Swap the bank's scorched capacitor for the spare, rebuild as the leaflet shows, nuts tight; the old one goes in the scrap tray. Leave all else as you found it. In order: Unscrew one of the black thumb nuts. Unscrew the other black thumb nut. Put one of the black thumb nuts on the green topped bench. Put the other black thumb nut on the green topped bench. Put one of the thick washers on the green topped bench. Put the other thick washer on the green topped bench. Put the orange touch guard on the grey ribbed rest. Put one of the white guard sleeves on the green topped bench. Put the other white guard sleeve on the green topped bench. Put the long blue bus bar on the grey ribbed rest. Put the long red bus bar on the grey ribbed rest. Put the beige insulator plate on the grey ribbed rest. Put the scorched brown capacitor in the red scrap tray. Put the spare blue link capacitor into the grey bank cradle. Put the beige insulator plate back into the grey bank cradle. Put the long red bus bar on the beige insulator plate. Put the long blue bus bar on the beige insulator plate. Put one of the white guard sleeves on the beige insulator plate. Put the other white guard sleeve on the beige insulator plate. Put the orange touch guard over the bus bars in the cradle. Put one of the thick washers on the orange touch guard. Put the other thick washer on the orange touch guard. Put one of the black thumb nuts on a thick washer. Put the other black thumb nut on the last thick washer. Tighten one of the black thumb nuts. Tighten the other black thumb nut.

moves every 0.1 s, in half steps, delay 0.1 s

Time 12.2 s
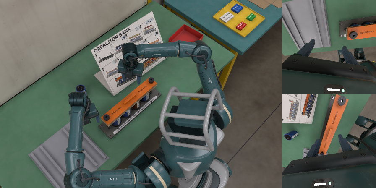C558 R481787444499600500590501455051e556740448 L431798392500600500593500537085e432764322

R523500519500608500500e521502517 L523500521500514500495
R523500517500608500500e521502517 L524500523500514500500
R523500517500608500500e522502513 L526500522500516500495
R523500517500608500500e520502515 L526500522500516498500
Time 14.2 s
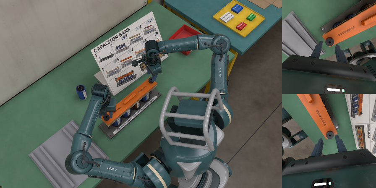C558 R504807462500600500456500590041e579748465 L448809408500600500600500502042e432763336

R500508500500502500500
R500502500
L500500500500500500497
hold
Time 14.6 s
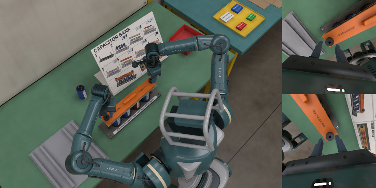C558 R504809462500600500459500591041e579748465 L448809408500600500600500502042e432763336

hold
hold
hold
R498512502 L503514504
R497526507 L503528506
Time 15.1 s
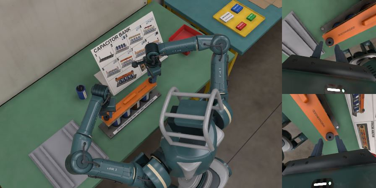C558 R504809462500600500459500591041e579748466 L448809408500600500600500502039e432763336

R499528504 L501532506
R500522500 L500524502
R500512500 L500512500
L500504500
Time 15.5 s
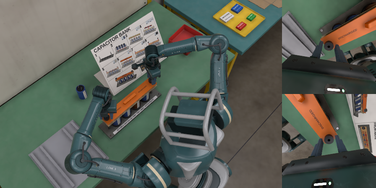C558 R504815463500600500458500591041e578749467 L448815409500600500600500502039e431765337

hold
R500500500500500500460 L500500500500500500461
hold
hold
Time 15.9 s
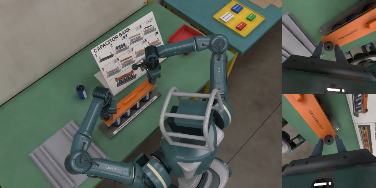C558 R503815463500600500459500591030e578749467 L448816409500600500600500502030e430765337

hold
hold
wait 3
R500500500500450500500 L500500500500452500500e510486497
R500500500500400500500 L500500500502402500500
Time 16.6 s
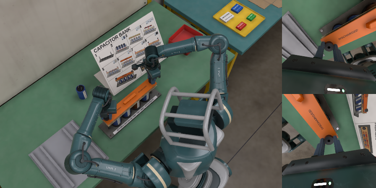C558 R504815463500600500454500589029e578751468 L448816409500600500600500506028e431764337

R500500500498384500500 L500500500502382502500e517472493
R500500500498384500500 L500500500502382502500
R500500500498382500500 L500500500500384502500e521470495
R500500498498382500500 L500500500500384502500
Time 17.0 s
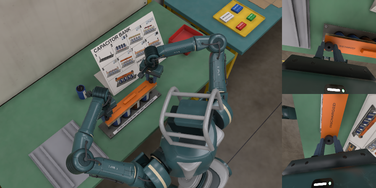C558 R503815463500600501402500522028e578758474 L448815409501600500559500581028e435758336

R500500498498384500500e497526519 L498500500501382504500
R500500498498384500500 L498500500501382504500e512486500
R500500498498382498500 L498500500501382504500e502498500
R502500498498382498500 L498500500501382504500e500500500
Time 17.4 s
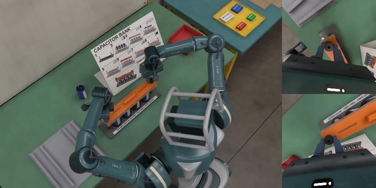C558 R503815463500600501422500438028e577763478 L448815409501600500474500597028e438755336

R502500500498382498500 L498500500501382504500e502498502
R502500500498382498500 L498500500501384504500e498502500
R502500500498382500500 L498500500501384504500
R502500500498384500500e496522511 L498500500501382504500e504496499
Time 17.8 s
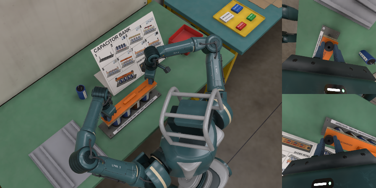C558 R503815463500600501500501400028e576769482 L448815409502600500409501540028e438754336

R502500500498384498500 L498500500501382506500e496504501
R502500502498382498500 L498500500501382506500e498502500
R500500502498382498500 L498500500501382506500e502496502
R500500502498384498500 L498500500499382504500e504496501
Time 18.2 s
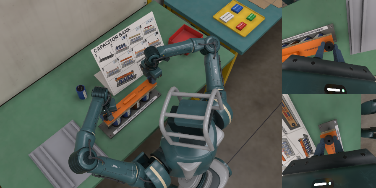C558 R503815462499600501578501438028e574774484 L448815409501600500411501454028e437755335

R500500502498384498500 L498500500499382504500e507494503
R500500502498382498500 L498500500499384504500e503496504
R500500502498382498500 L498500500499384504500e499500504
R500500502500382498500 L498500500499382504500e505496503
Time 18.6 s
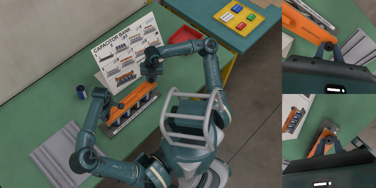C558 R503815462499600500598501522028e573778486 L448815409501600501480501402028e437755335

R498500502500384498500e496502501 L498500500499382504500e505496503
R498500502500384498500e498496498 L498500500498382502500
R498500502500382500500 L498500500500382502500
R498500502500390500510 L498500500500390502510
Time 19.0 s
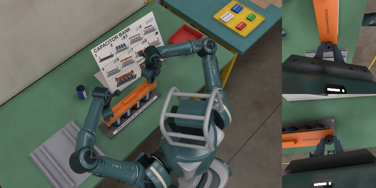C558 R504815462500600500544500590028e572780486 L448815409501600500564500423028e440752335

R498500500500432500508 L498500500498432502508
hold
L500500500500498502500
R500500500500500500500
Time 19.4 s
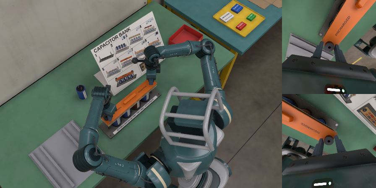C558 R503815463500600500505500600036e571782487 L448815409501600500590499456036e442750336

hold
L500500500500500500500
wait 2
R500500500500550500500e503484495 L500500500500550500500
R500500500500598500500 L500500500500600498500
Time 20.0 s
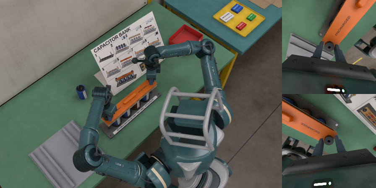C558 R503815463500600500509500600036e572781486 L448815409500600500587500451036e441751336

R500500500502616500500 L500500500498616498500
R500500500502618498500e507478493 L500500502498616498500
R500500500500616500500 L502500502500616498500
R500498500500616500500 L500500500500616498500
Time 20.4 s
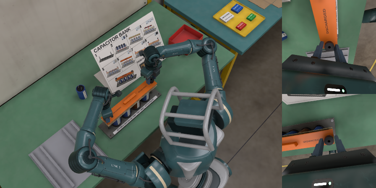C558 R503815463500600500583500557036e573776485 L448815409500600500519500402036e435758336

R500500500500618500500e509478491 L500500500498616498500e482526503
R500500500502618500500 L500500500498616498500
R502500498502616500500 L500500500500618498500
R500500498500616500500e508478489 L500502500500618498500e486522502
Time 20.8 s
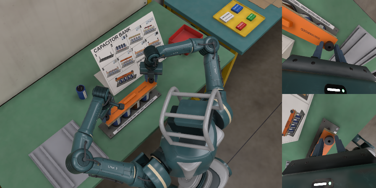C558 R503815463500600500596500471036e575772483 L448815409500600500435500424036e431764337

R500500500502618502500 L500502500498616498500
R500498500502618500500 L500500500498616498500
R500500500500616500500e506474487 L500500500500616498500
R500500500500616500500 L500500500500618498500
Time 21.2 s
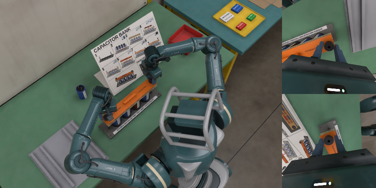C558 R503815462500600500538500407036e576766480 L448815409500600500400500502036e428769338

R500500500502616500500 L500500500500618498500e491518505
R500500500502618500500 L500500500498616498500
R500500500502618500500e505472481 L500500500498616498500
R500500500500616500500 L500500500500618498500
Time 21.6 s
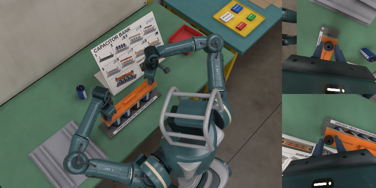C558 R503815462500600500451500413036e577761477 L448815409500600500439500579036e426774339

R500500500500616500500 L500500500500618498500e493518505
R500500500502618500500 L500500500498616498500
R500500500502618500500e502468471 L500500500498616498500
R500500500500616500500 L500502500500616498500
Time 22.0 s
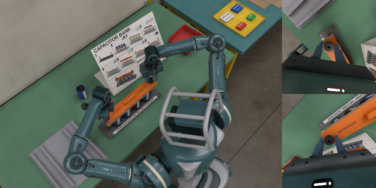C558 R503815462500600500401500483036e578755472 L448815409500600500524500597036e424778341

R500498500500616500500 L500500500500616498500e495514505
R500498502502616498500e498484486 L500500500498618498500e500500502
R500500500502616498500 L500500500498618500500e502494500
R500502500500610500464 L500500502500608500464
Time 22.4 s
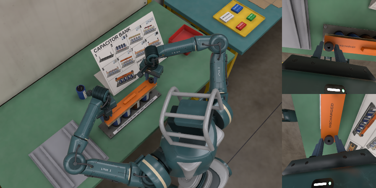C558 R503815463500600500424500566036e578750467 L448815409500600500591500542036e424780341

R500498498500568500500 L500500500500568498500
R500500500500524500500
hold
L500500500500500500500
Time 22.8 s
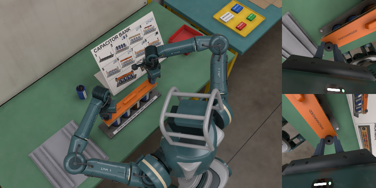C558 R503815463500600500458500591029e578747465 L448815409500600500600500502028e423781342

hold
hold
R500500500500450500500 L500500500500450502500
R500500500500400500500 L500500500500400502500e505482491
R500500500500384500500 L500500500500384502500
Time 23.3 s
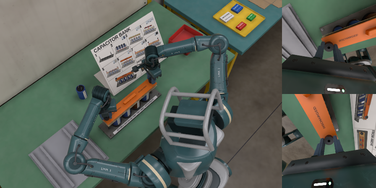C558 R503815463500600500428500569029e578751468 L448815409501600500592499538028e424779341

R500500500498382500500 L500500500501384504500e507478491
R500500500498382500500 L500500500501384504500
R500500500498384500500 L502500500501382504500e509478493
R500500500498384500500e499526520 L502500500500382502500
